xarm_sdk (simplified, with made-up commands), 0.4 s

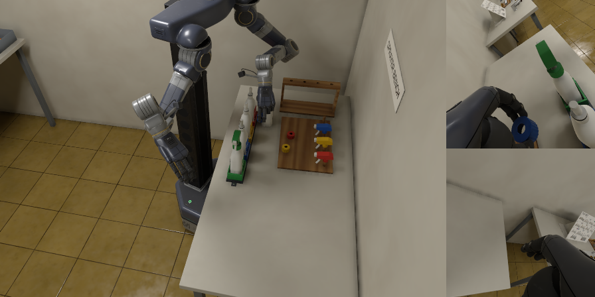R 262 -602 412, 0 0 -100, 97 -25 0, 96, tips 15 -12 123, 21 106 124, 4 106 125, -13 107 122, -28 104 102. L 308 -61 255, 0 0 -100, -50 86 0, 32, tips 15 -24 124, 24 -71 125, 6 -71 125, -10 -42 56, -22 -41 51. Base. Camera 821 -1241 1331, -37 60 -71, 87 50 -3
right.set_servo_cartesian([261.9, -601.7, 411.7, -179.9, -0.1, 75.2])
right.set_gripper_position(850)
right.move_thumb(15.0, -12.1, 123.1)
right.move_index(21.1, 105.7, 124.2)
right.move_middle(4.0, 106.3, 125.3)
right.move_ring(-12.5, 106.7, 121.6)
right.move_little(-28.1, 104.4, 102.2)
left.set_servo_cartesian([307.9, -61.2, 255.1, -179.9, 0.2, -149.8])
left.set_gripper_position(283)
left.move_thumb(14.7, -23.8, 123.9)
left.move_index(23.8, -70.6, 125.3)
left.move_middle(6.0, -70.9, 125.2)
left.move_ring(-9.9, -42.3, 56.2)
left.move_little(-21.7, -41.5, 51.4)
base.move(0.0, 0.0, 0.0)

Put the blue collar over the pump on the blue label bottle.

right.set_servo_cartesian([262.0, -601.7, 411.7, -179.9, -0.2, 75.2])
right.move_ring(-12.6, 106.7, 121.6)
left.set_servo_cartesian([244.0, -97.0, 267.6, -180.0, 0.1, -149.9])
left.set_gripper_position(155)
left.move_thumb(15.3, -33.2, 122.0)
left.move_index(23.5, -65.1, 124.3)
left.move_middle(6.0, -65.0, 123.2)
left.move_ring(-10.4, -41.9, 56.7)
left.move_little(-21.0, -40.6, 52.1)
